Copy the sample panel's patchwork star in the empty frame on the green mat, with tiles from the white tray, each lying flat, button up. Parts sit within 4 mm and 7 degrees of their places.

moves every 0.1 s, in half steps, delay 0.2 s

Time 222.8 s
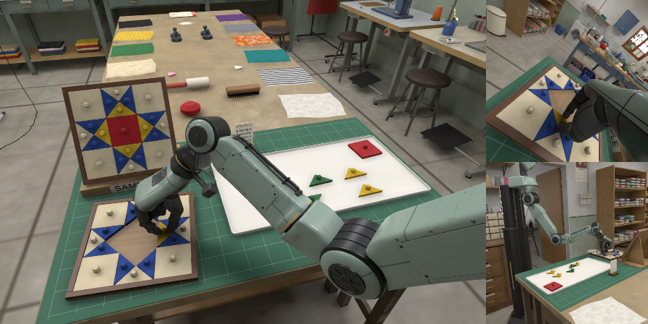C538 R457636361500600500402500482002t520542649i522573650m508554576r486552568e549602319

Rt500495500i499505500m500500501r500500501
Rt500493500i499506500m500501504r500498505
Ri499504500m500499505r500497508
Rm500499509r500497508
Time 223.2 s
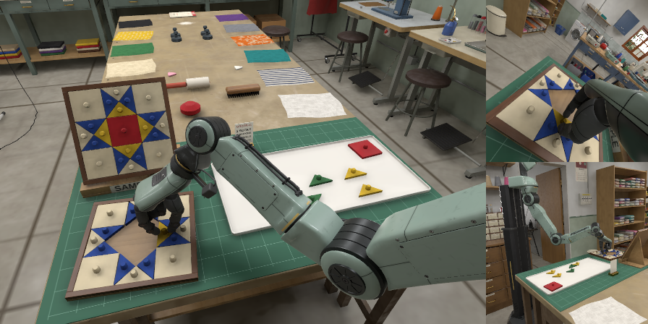C538 R457636361500600500402500482007t520539649i521576650m508554577r486552568e549602318

R500490500i500499500r500499506
R500472500m500501504r500500504
R512460503500504500500m500500503
R533456510500510500500
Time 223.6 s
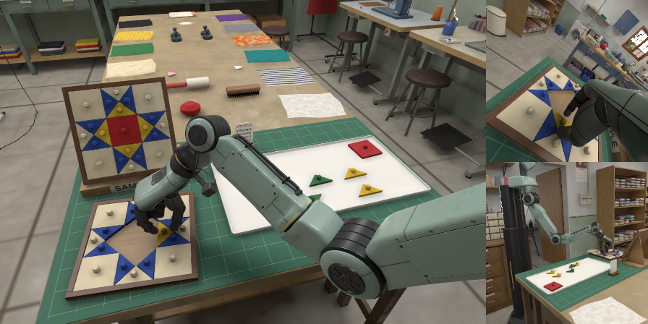C538 R457634361500600500402500482012t520534649i521579650m508553586r486548578e549602319

R558464516500520500500
R581476524500528500500t499500500m500500502
R594488527498532500500
R600496530499532498500
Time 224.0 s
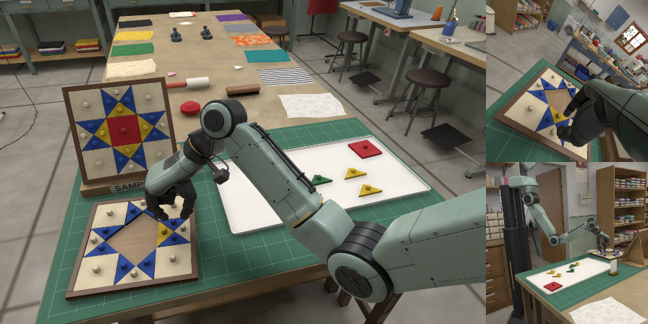C538 R466626363499600500400499493012t520534649i521578650m508552588r486549579e552604318

R602502531500534498500
R602504531500534498500
R602502531499534498500
R602500531499534498500
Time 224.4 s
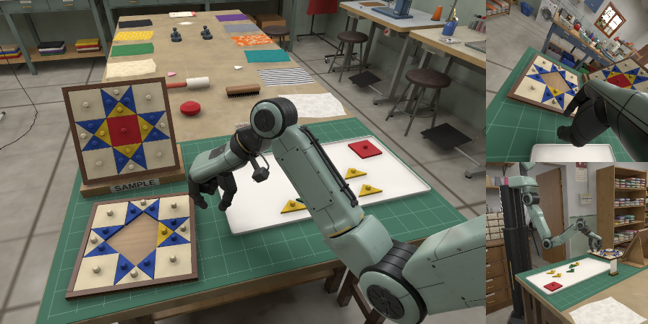C538 R488625369499600500402499519012t519534649i521578650m508552590r486549579e566610313

R602500531500534498500
R602502531500536498500
R602502531500536498500
R602502529500534498500
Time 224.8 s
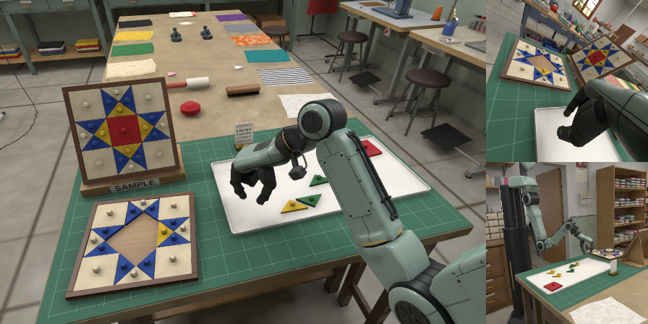C538 R511625376499600500410499544012t519534649i521578650m508553590r486549579e577614306

R602502531499534496500
R602500531499534496500
R602500531500534498500
R602502531500536498500
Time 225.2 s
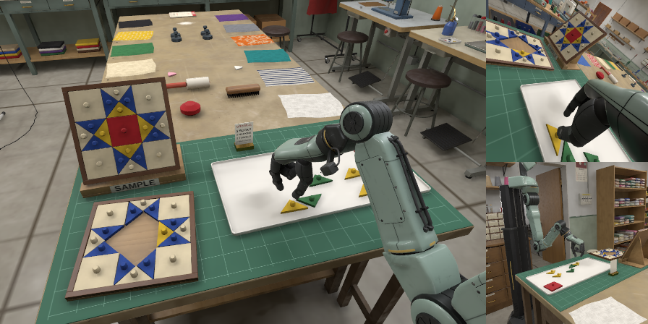C538 R533625382499600500425500566012t519534649i521578650m508553590r486549579e584616300

R602502531500536498500
R602500531500534498500
R604502531501534496500
R604502531499536496500
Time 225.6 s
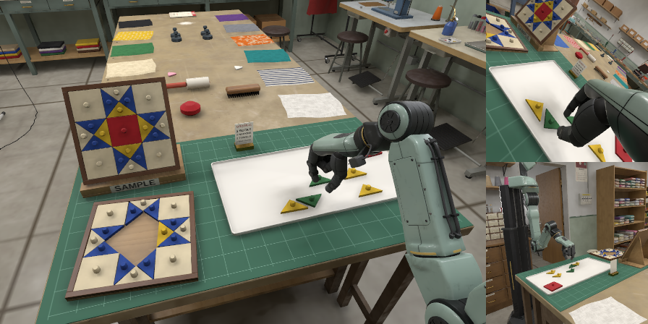C538 R556625389499600500445499584012t519534649i521578650m508553590r486549579e588617297

R598502530499534498500
R592506528500532498500
R579514523500526498500
R560524516500520498500
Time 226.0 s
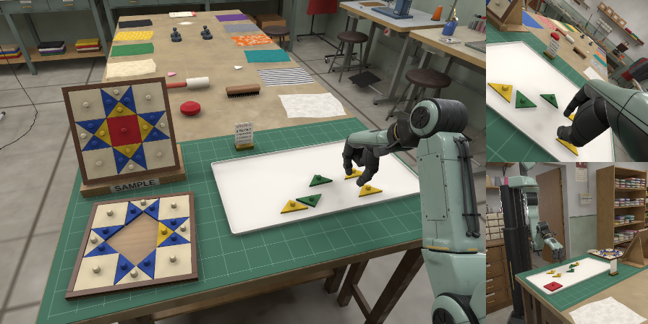C538 R578625395499600500468500595012t519534649i521578650m508553590r486549579e591617297

R536530511500514498500
R515530506
R502522500
R500510500
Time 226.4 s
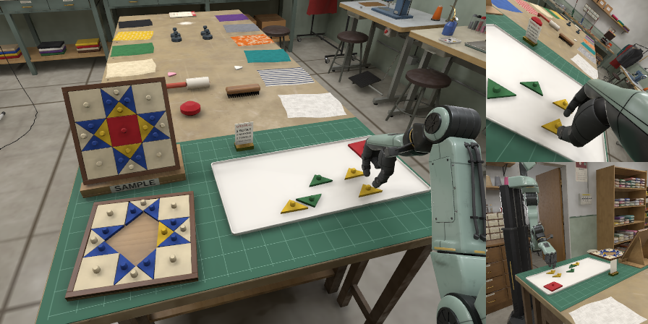C538 R589630398499600499481500598012t519534649i521578650m508553590r486549579e592617296

hold
hold
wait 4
R498512500t500503500i500498500
R498522500t500505500i500496500
